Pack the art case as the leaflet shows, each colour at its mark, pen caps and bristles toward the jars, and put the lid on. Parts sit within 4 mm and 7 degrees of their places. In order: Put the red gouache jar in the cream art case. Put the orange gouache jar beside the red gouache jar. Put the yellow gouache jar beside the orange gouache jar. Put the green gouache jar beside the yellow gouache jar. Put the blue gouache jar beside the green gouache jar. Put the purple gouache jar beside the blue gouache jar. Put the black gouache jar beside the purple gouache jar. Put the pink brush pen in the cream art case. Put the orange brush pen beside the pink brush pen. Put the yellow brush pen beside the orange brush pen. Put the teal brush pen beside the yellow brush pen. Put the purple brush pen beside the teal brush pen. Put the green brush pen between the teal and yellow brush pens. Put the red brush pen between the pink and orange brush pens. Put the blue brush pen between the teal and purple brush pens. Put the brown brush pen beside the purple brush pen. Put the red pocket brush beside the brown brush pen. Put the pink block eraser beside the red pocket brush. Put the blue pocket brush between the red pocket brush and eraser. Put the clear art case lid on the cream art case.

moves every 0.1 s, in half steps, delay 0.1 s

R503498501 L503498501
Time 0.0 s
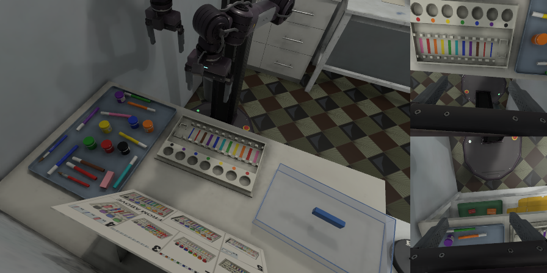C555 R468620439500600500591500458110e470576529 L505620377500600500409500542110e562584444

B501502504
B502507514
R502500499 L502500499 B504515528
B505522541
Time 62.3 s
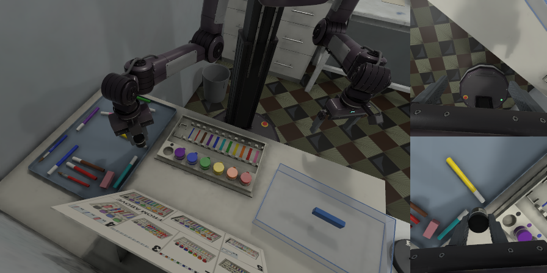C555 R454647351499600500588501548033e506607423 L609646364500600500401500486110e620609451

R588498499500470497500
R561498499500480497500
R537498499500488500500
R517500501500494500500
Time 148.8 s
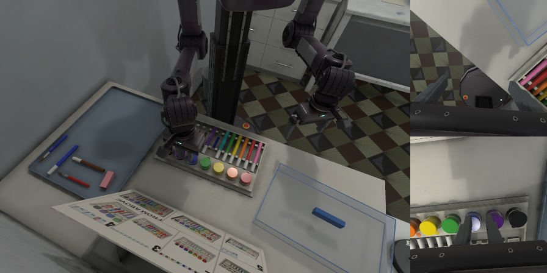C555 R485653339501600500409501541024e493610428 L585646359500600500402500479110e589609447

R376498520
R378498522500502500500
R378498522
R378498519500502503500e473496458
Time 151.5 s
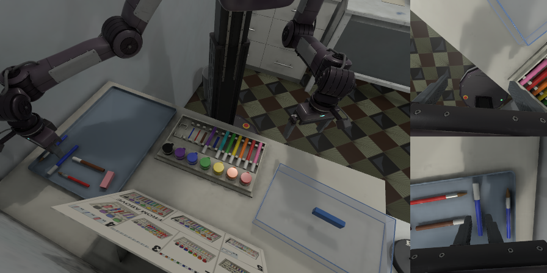C555 R385656343500600500411500546024e443589404 L585646359500600500402500479110e589609447

R502518503e484488502
R504528502
R502530503
R502528503
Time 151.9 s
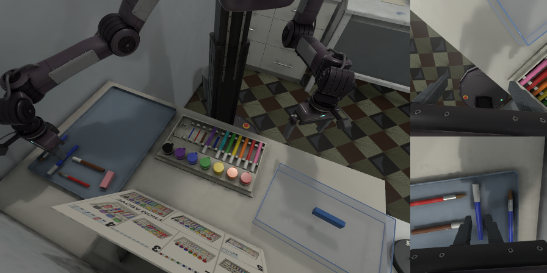C555 R385660343500600500411500546024e441588405 L585646359500600500402500479110e589609447

R501520502
R502512503500500500476
R502504503
hold
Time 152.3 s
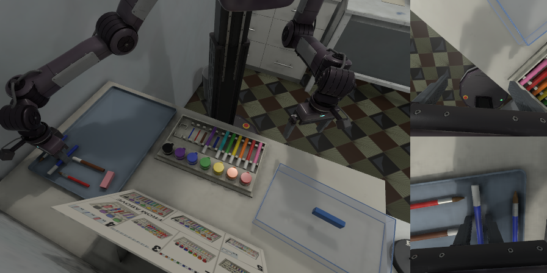C555 R385665343500600500411500546024e440587405 L585646359500600500402500479110e589609447

hold
hold
hold
hold
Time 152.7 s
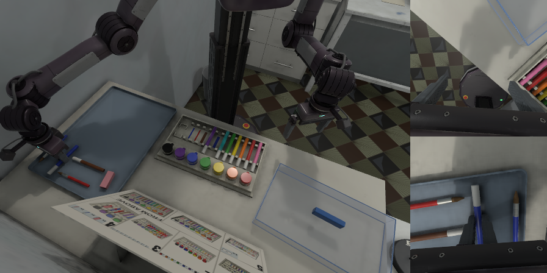C555 R385666343500600500411500546011e440587405 L585646359500600500402500479110e589609447

R503496500e506504498
Re513510497
hold
R502490503
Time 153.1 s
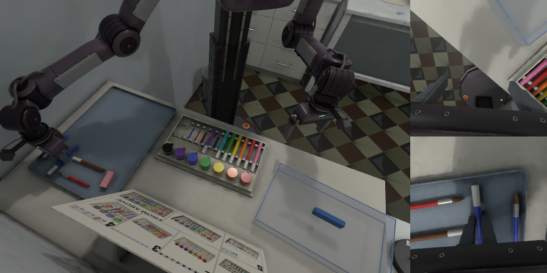C555 R385666343500600500411500546011e441589404 L585646359500600500402500479110e589609447

R501482504
R501470504e509506498
R504460502498500501500
R518454501497500502500
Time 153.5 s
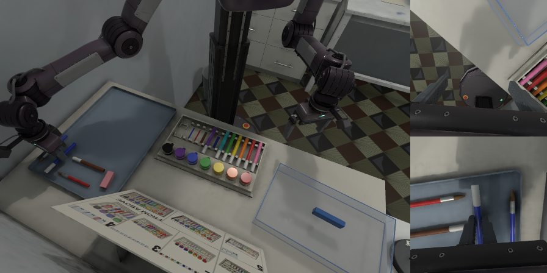C555 R385661343500600500411500546011e443590405 L585646359500600500402500479110e589609447

R535454503495500506500
R560462509490500510500
R583472512486498511500
R604480513483498513500
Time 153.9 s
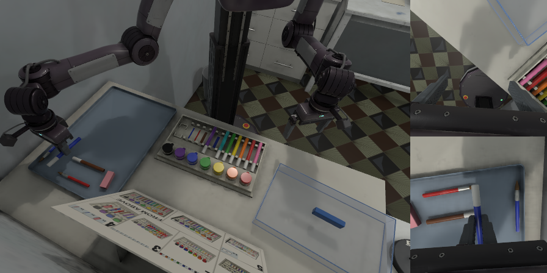C555 R394652344494600493411497546011e454598407 L585646359500600500402500479110e589609447

R617486513483498513500
R625492514485498509500
R625494512485498504500
R625498504489496499500
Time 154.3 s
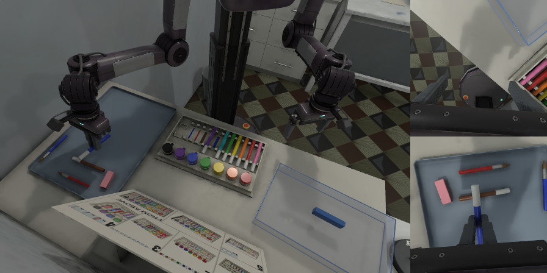C555 R420650347485597481411495545011e476609420 L585646359500600500402500479110e589609447

R628500495494496495500
R629500484497496492500e542502538
R627500475497496490500
R626500470496496488500
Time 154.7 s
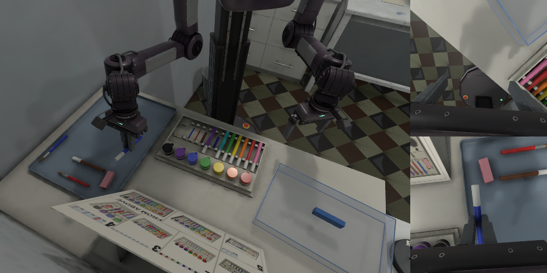C555 R447649344489597476410500543011e488610431 L585646359500600500402500479110e589609447

R624500474497496490500
R625500484500496490500
R623500498504496492500
R620502518509498493500
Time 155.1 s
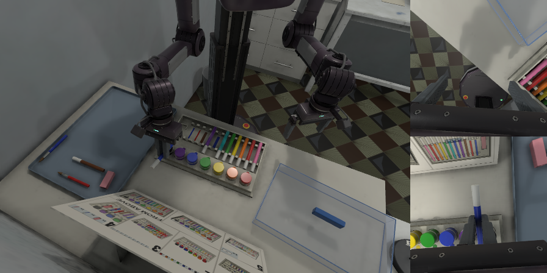C555 R474650339496597475409507541011e490610435 L585646359500600500402500479110e589609447

R618506538514498492500
R611508558519498495500
R602508570522498498500e525494529
R584506569522498498500e510494530
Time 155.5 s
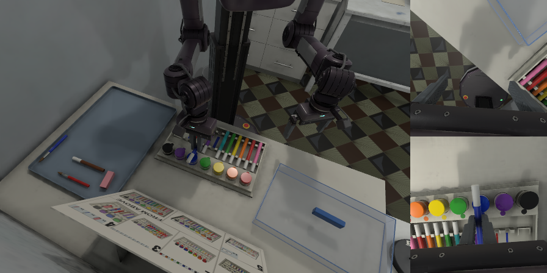C555 R500651348500599487409505540011e495609439 L585646359500600500402500479110e589609447

R566506563518498501500e506494524
R546504546513498500500e499498516
R528502529507500499500e495500509
R513500513503500500500
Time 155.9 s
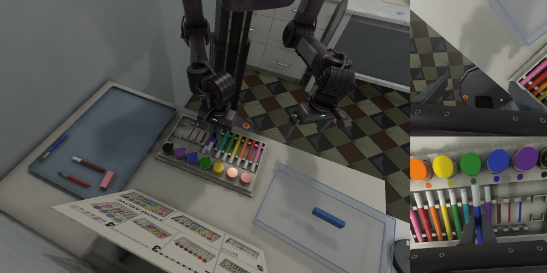C555 R513653360500600499408500539011e496608445 L585646360500600500402500479110e589609447

R504500505
hold
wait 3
R498500501
R496500501
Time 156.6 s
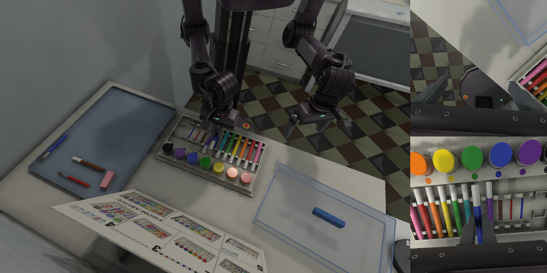C555 R514653361500600500408500540011e495608446 L585646359500600500402500479110e589609447

hold
hold
hold
R500502500496500501500
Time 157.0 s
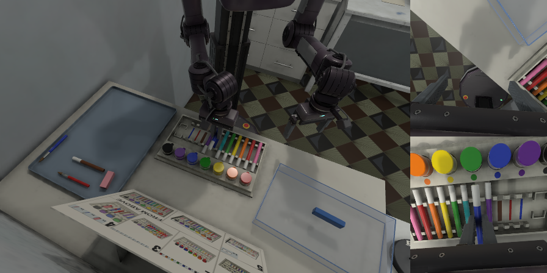C555 R513653361500600500408500540011e495608446 L585646359500600500402500479110e589609447

R500508500492500503500
R500514500491500505500
R500522500490500503500
R501524502491500502500
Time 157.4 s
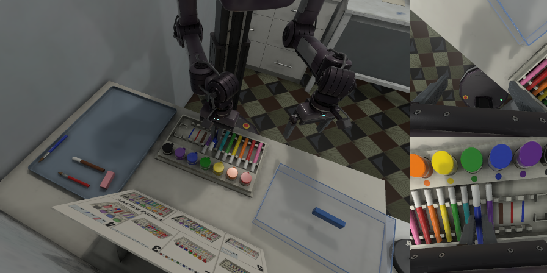C555 R514655360497600494408500540011e489609446 L585646359500600500402500479110e589609447

R501524504
R501522504
R501518504502500499500
R502512503504500499500
